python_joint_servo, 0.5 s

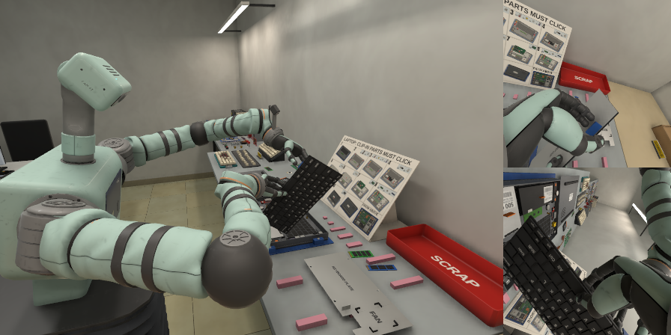R joints 89 58 -71 123 31 -57 34, 570 -22 219, 89 -1 -46, 12 97 22, 0, tips 14 34 102, 17 45 104, 3 44 103. L joints 98 49 -60 87 107 -55 115, 608 -42 303, -14 -92 -36, -89 -3 45, 24, tips 13 -21 104, 18 -58 106, 4 -57 105. Torso joints 179. Base. Camera 302 -684 534, 24 92 -32, 96 -27 -3
right.servo_j([1.551, 1.004, -1.234, 2.151, 0.536, -0.997, 0.594])
right.gripper.move(0.000)
right.move_thumb(0.014, 0.034, 0.102)
right.move_index(0.017, 0.045, 0.104)
right.move_middle(0.003, 0.044, 0.103)
left.servo_j([1.703, 0.848, -1.048, 1.522, 1.873, -0.958, 2.015])
left.gripper.move(0.024)
left.move_thumb(0.013, -0.021, 0.104)
left.move_index(0.018, -0.058, 0.106)
left.move_middle(0.004, -0.057, 0.105)
torso.move(0.179)
base.move(0.000, 0.000, 0.000)

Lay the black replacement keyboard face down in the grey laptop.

right.servo_j([1.551, 1.004, -1.234, 2.152, 0.535, -0.999, 0.595])
right.move_thumb(0.017, 0.070, 0.076)
right.move_index(0.016, 0.020, 0.087)
right.move_middle(0.005, 0.030, 0.094)
left.servo_j([1.704, 0.849, -1.048, 1.524, 1.873, -0.958, 2.016])
left.gripper.move(0.008)
left.move_thumb(0.013, -0.029, 0.104)
left.move_index(0.018, -0.047, 0.106)
left.move_middle(0.004, -0.050, 0.105)
